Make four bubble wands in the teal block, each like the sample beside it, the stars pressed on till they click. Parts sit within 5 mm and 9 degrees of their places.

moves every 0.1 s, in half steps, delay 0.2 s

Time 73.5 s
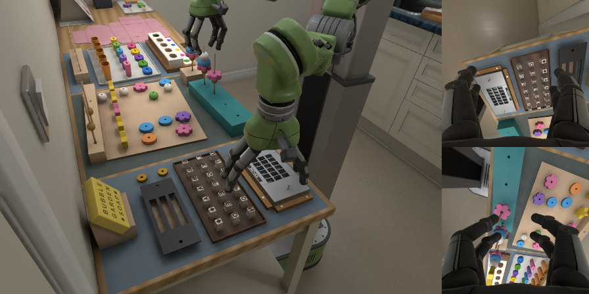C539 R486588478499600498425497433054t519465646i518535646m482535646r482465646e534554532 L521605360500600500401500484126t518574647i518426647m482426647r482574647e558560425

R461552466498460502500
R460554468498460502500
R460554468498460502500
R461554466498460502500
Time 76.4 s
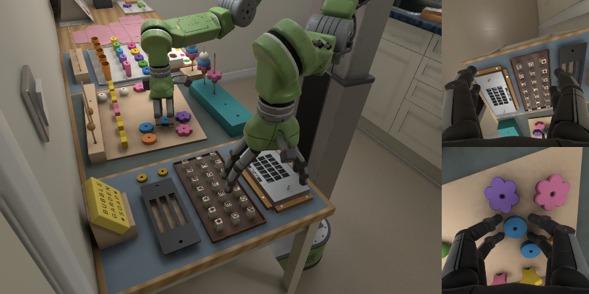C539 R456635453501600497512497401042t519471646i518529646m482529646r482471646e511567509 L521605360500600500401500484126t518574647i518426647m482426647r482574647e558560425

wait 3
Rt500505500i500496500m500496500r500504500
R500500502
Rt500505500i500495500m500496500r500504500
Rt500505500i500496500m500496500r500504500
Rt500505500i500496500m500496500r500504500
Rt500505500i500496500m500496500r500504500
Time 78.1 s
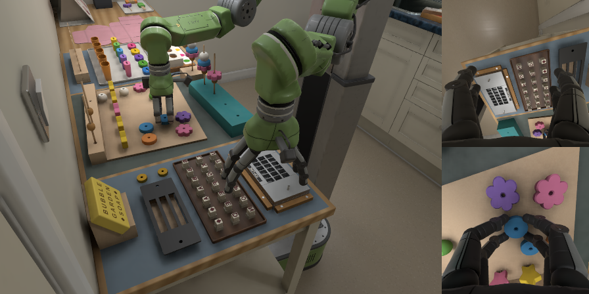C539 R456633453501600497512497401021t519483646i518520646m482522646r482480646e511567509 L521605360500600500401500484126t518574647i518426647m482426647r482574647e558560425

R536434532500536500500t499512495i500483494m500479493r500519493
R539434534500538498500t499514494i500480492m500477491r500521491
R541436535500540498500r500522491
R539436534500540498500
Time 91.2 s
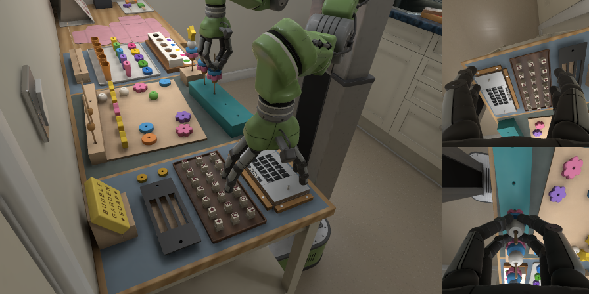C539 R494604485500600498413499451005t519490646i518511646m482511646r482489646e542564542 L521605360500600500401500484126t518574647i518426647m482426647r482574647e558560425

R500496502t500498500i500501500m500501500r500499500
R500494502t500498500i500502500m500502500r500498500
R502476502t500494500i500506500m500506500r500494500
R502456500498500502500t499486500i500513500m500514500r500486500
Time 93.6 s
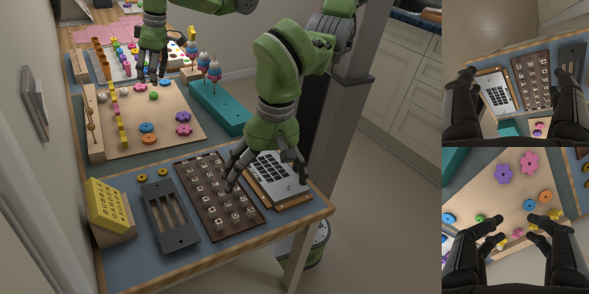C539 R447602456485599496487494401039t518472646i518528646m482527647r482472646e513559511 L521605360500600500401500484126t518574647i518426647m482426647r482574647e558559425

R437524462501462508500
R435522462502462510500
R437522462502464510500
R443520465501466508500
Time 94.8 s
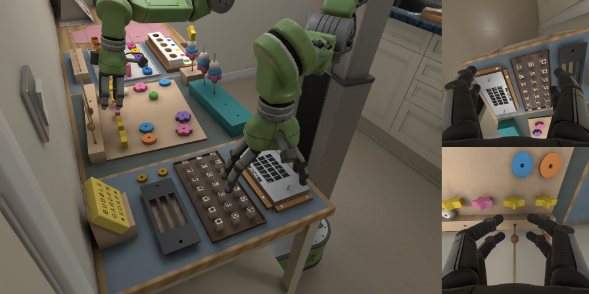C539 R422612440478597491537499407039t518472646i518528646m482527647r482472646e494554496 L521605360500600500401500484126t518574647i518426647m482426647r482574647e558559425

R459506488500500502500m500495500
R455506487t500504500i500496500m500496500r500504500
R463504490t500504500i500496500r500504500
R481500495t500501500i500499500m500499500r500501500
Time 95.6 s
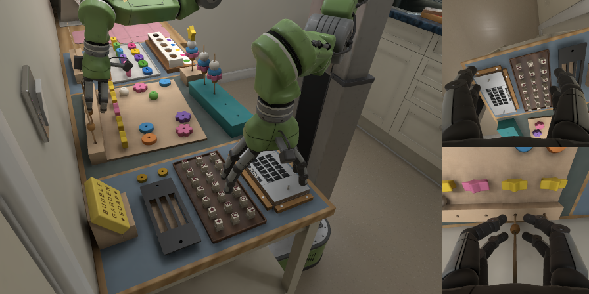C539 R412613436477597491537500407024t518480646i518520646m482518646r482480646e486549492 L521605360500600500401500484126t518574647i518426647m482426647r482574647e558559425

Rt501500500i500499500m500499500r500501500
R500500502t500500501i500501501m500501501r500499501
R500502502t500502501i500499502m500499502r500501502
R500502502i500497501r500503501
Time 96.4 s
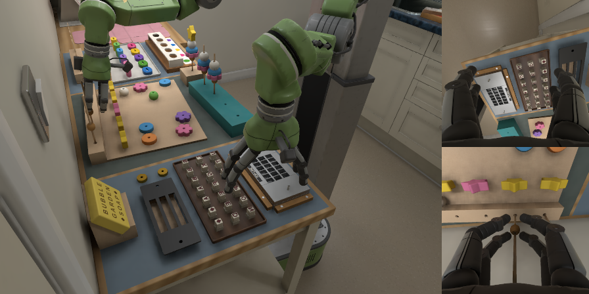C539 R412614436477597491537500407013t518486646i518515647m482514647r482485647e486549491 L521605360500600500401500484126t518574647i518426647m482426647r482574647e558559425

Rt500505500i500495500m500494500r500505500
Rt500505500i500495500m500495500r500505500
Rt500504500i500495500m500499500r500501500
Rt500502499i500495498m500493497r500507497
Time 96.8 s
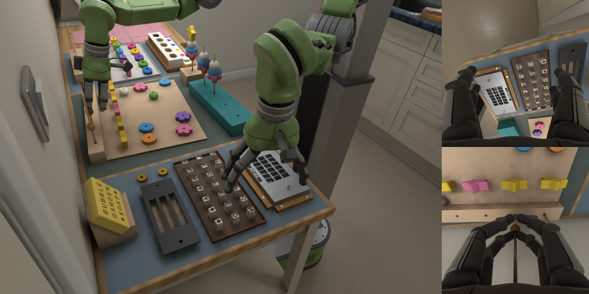C539 R412614436477597491537500407001t518492646i518509647m482509647r482490647e486549491 L521605360500600500401500484126t518574647i518426647m482426647r482574647e558559425

Rt500506497i500490495m500487494r500513494
R501492504t500501498i500496497m500494497r500506497
R501482504t500501499m500494497
R502468502
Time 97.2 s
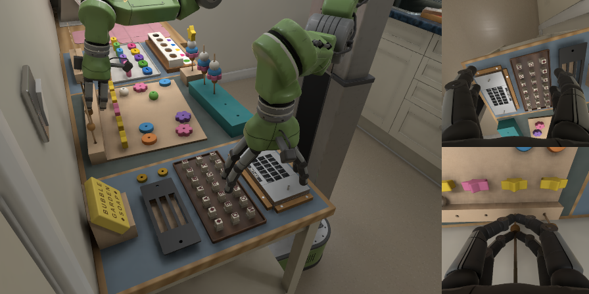C539 R412614436477597491537500407000t518494646i518506646m482508647r482491647e486549491 L521605360500600500401500484126t518574647i518426647m482426647r482574647e558559425

R502456502
R502454502i500497499
R501460504
R502472502
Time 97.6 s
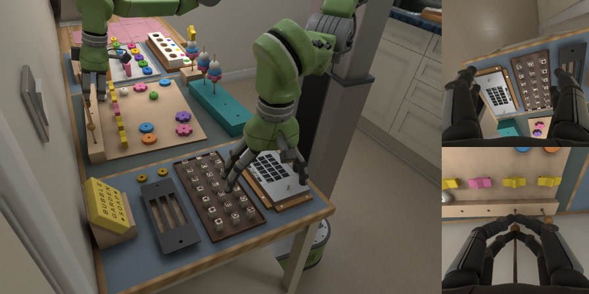C539 R412606436477597490537500407000t518493646i518506646m482508647r482490647e486548492 L521605360500600500401500484126t518574647i518426647m482426647r482574647e558559425

R500484502
hold
hold
hold
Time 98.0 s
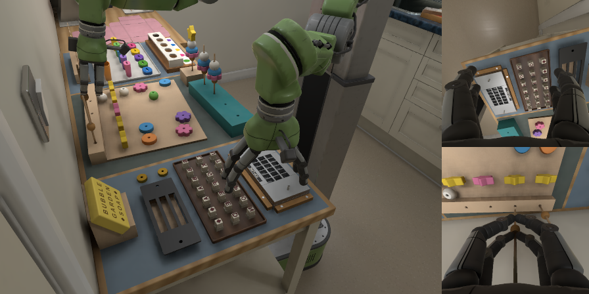C539 R412602436477597491537500407000t518493646i518506646m482508647r482490647e486546492 L521605360500600500401500484126t518574647i518426647m482426647r482574647e558559425

R523492509500508500500
R546482515500520500500
R571474523500530500500e548512517
R585470527500536500500
R595468530502538498500
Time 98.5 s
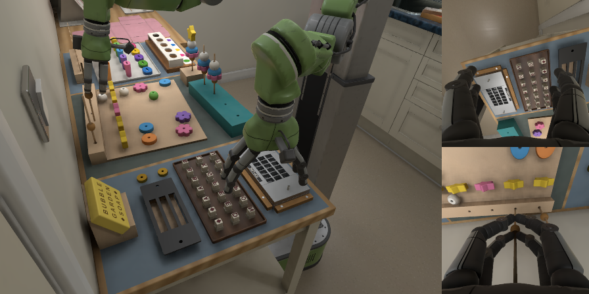C539 R416600438477597492531500405000t518493646i518506646m482508647r482490647e489548493 L521605360500600500401500484126t518574647i518426647m482426647r482574647e558559425

R595468530502540498500
R593468530500542498500
R593468528500542498500
R593468528502542498500
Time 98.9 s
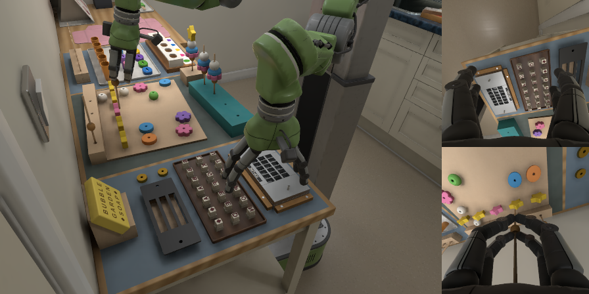C539 R434594443475597499504500400000t518493646i518506646m482508647r482490647e502551499 L521605360500600500401500484126t518574647i518426647m482426647r482574647e558559425

R593470530502542498500
R595476530500540498500
R595486530500540498500
R593502530502542498500
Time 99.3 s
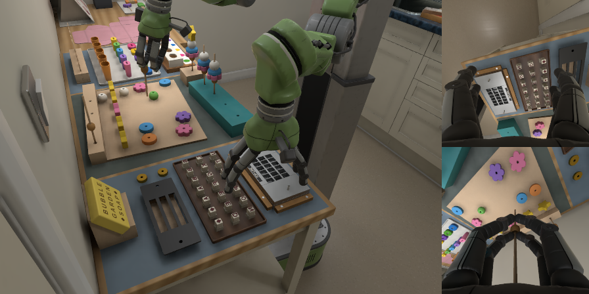C539 R454587449476597506475500403000t518493646i518506646m482508647r482490647e513551504 L521605360500600500401500484126t518574647i518426647m482426647r482574647e558559425

R591518528502542498500
R591530528500542498500
R591536530500542498500
R593540530502542498500
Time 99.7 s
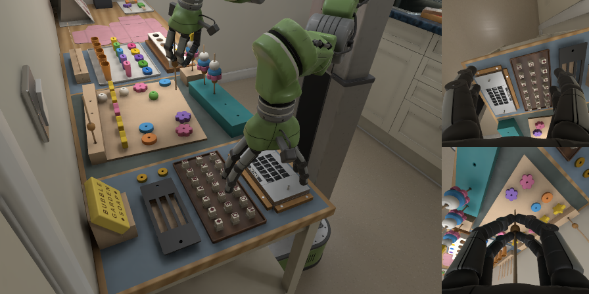C539 R473587455479597513448500415000t518493646i518506646m482508647r482490647e521551511 L521605360500600500401500484126t518574647i518426647m482426647r482574647e558559425

R593540530500540498500
R587536527500538498500
R579532526500536498500
R560524519500526498500
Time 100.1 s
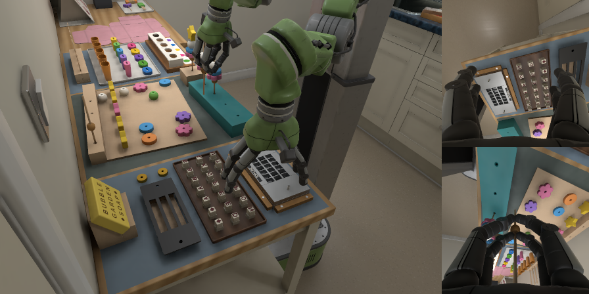C539 R492595461484597518425500434000t518493646i518506646m482508647r482490647e527554520 L521605360500600500401500484126t518574647i518426647m482426647r482574647e558559425

R536516514500516498500
R517508507500508498500
hold
hold
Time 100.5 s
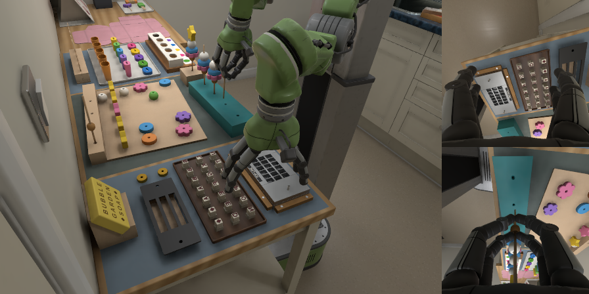C539 R505600465488597521414500450000t518493646i518506646m482508647r482490647e530555525 L521605360500600500401500484126t518574647i518426647m482426647r482574647e558559425

hold
hold
R500504502498500500500
R500508502494500499500
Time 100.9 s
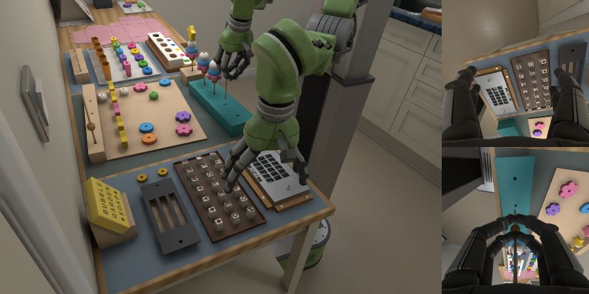C539 R506601465489597522413501451000t518493646i518506646m482508647r482490647e530555525 L521605360500600500401500484126t518574647i518426647m482426647r482574647e558559425

R502510502492500497500
R502510502492500497500
R500512502
R500516502498500500500
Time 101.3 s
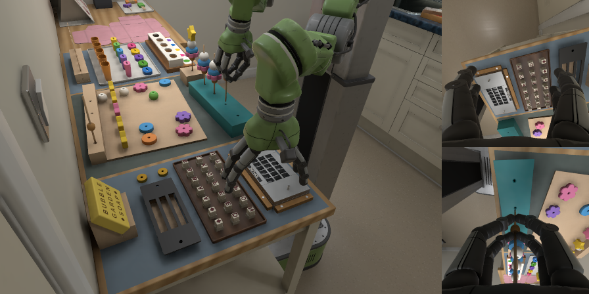C539 R506602465490598518413500451000t518493646i518506646m482508647r482490647e530557526 L521605360500600500401500484126t518574647i518426647m482426647r482574647e558559425

R502514502491500495500
R501508504481500489500
R499502506478500487500
R499502506479500489500e510518526
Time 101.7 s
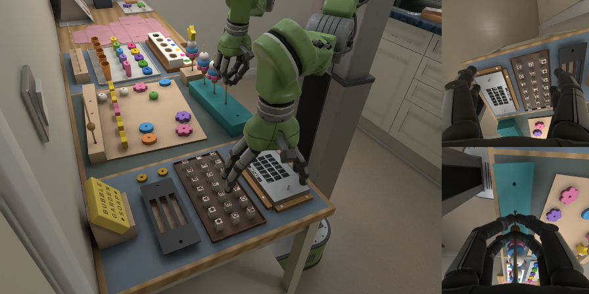C539 R506605464493599512413500451000t518493646i518506646m482508647r482490647e530562528 L521605360500600500401500484126t518574647i518426647m482426647r482574647e558559425

R499504504487500492500
R501508504
R502508502
hold
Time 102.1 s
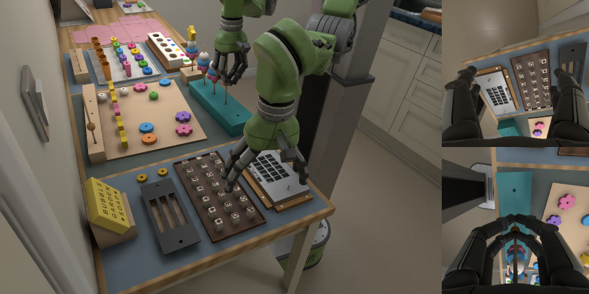C539 R505605465500600500413500451000t518493646i518506646m482508647r482490647e532566533 L521605360500600500401500484126t518574647i518426647m482426647r482574647e558559425

hold
hold
R501502504
R502498502t500500499i500500499m500496498r500504498
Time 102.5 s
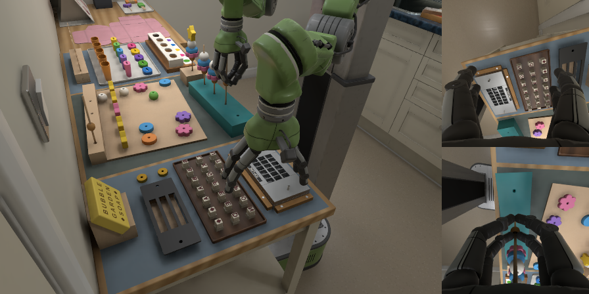C539 R506606464500600500413500451000t518493646i518506646m482509647r482490647e532566533 L521605360500600500401500484126t518574647i518426647m482426647r482574647e558559425

R500496502t500496500i500504500m500502499r500499499
R497498506t500493501i500507501m500506500r500496500
R494506515i500507501m500506500r500495500
R491516521
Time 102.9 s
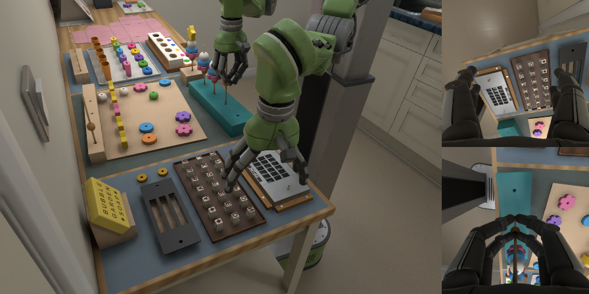C539 R505605465501600500413501451002t518491646i518509646m482509646r482489646e532566533 L521605360500600500401500484126t518574647i518426647m482426647r482574647e558560425

R491526519
R496536512t500499500
R499542506
R500544502
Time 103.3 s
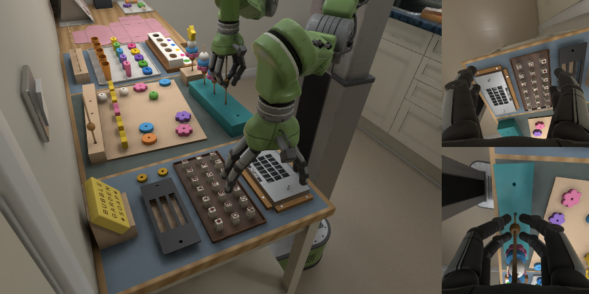C539 R504610468501600500413501451012t518486647i518514647m482514646r482485646e533567535 L521605360500600500401500484126t518574647i518426647m482426647r482574647e558559425

R501550504
R501546504
R501532504r500501500
hold
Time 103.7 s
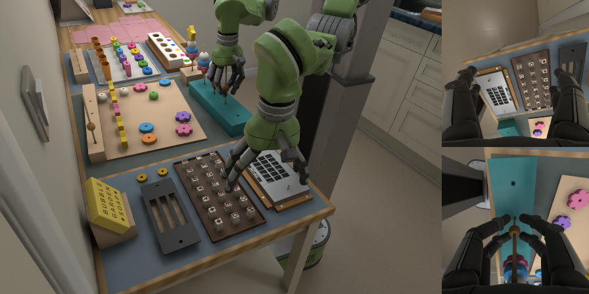C539 R503617468500600500413500451013t518486647i518514647m482514646r482485646e534571536 L521605360500600500401500484126t518574647i518426647m482426647r482574647e558559425

hold
hold
R501496504t500497500i500503500m500503501r500497501
R502472502t500492500i500508500m500509501r500491501
R498454498t500487500i500514500m500514500r500486500
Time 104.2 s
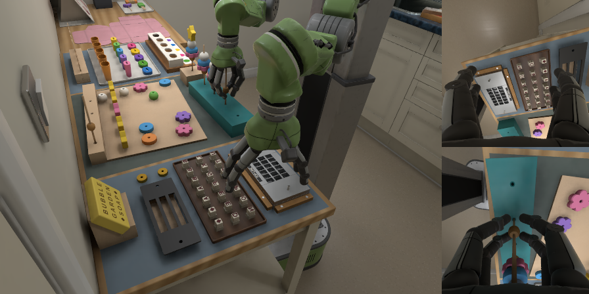C539 R503618467500600499413500451013t518485647i518515647m482514646r482486646e534572536 L522605360500600500401500484126t518574647i518426647m482426647r482574647e558560425

R500442500t500488500i500513500m500513500r500487500
R502424502
R502408502
R500410502
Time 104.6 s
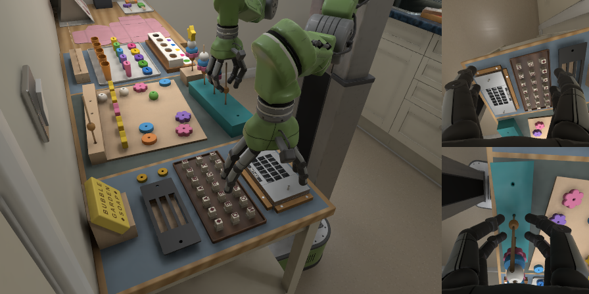C539 R503610467501600500413501451037t518473647i518526647m482526647r482474647e533569535 L521605360500600500401500484126t518574647i518426647m482426647r482574647e558560425

R495422505500498500500
R482444511500488502500
R467466519499478504500
R452480525497468504500
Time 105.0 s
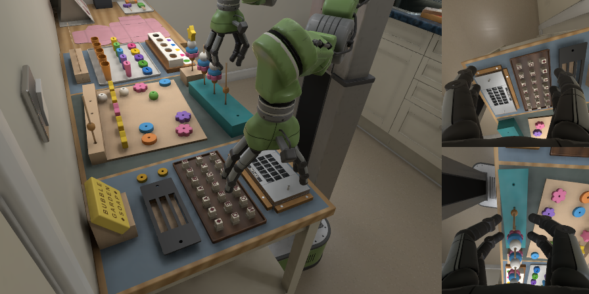C539 R503591468500600500413500450044t518470647i518530647m482530647r482470647e533557533 L521605360500600500401500484126t518574647i518426647m482426647r482574647e558559425

R443484530497464504500
R441490532497462506500e503496494
R441496532497460506500e501504494
R443502532499460504500e498504490
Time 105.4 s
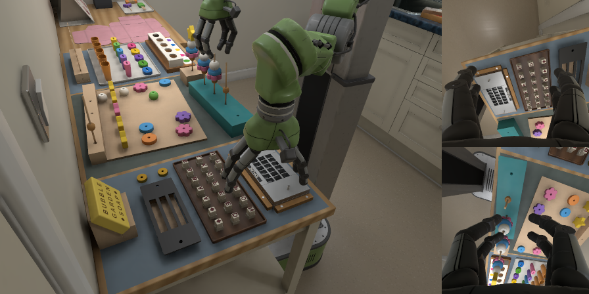C539 R493586472499600498426498433044t518470647i518530647m482530647r482470647e534552533 L521605360500600500401500484126t518574647i518426647m482426647r482574647e558559425

R443510530499462504500e494506487 Le500498500
R445520528500462502500
R445526528502460502500
R447532528502460502500
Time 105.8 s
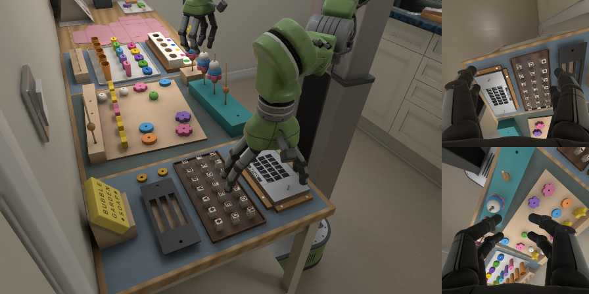C539 R480586479497600496448495415044t518470647i518530647m482530647r482470647e533553531 L521605360500600500401500484126t518574647i518426647m482426647r482574647e558560425

R449536529502462500500
R447536528502462500500
R447538528502462502500
R447538527502462502500
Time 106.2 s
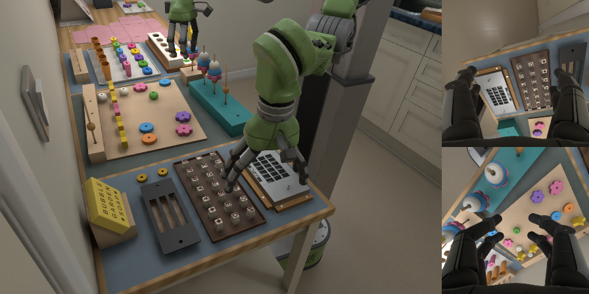C539 R469593484498600496474496403044t518470647i518530647m482530647r482470647e530554528 L521605360500600500401500484126t518574647i518426647m482426647r482574647e558560425

R449538527502462502500
R449536527502460502500
R449536527502460502500
R447536527502462502500
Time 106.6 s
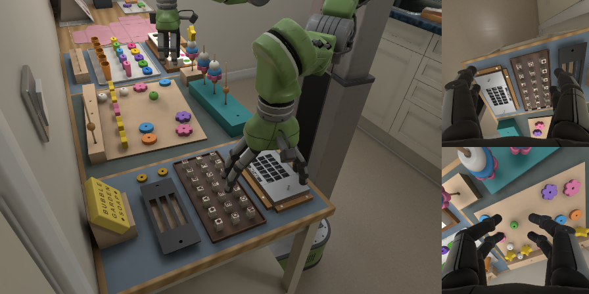C539 R457601490499600497503497400044t518470647i518530647m482530647r482470647e525556526 L521605360500600500401500484126t518574647i518426647m482426647r482574647e558560425

R449536529502462500500
R449536529502462500500
R447536527502462502500
R447538527502462502500
